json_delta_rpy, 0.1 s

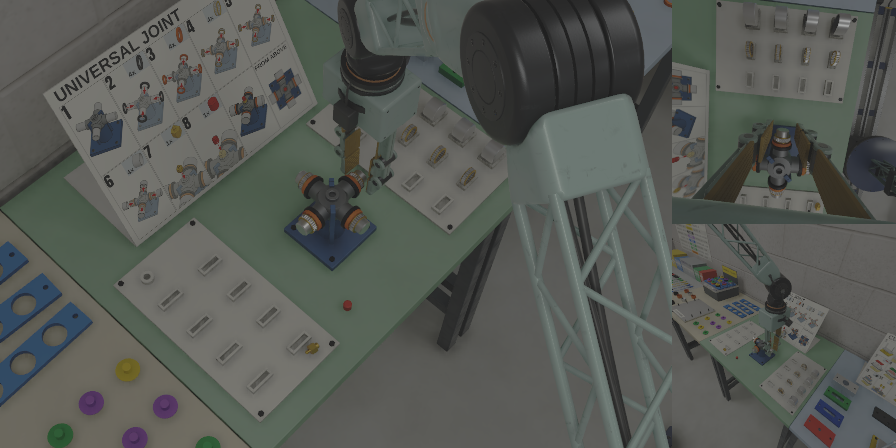R 808 -430 110, 0 0 -100, -100 4 0, 44. Base. Camera 293 255 1359, 33 -40 -86, -74 -68 3

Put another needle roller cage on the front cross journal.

{"arm": {"position": {"x": -9.3, "y": -14.6, "z": -0.3}, "rotation": {"roll": 0.1, "pitch": -0.4, "yaw": -7.4}}}
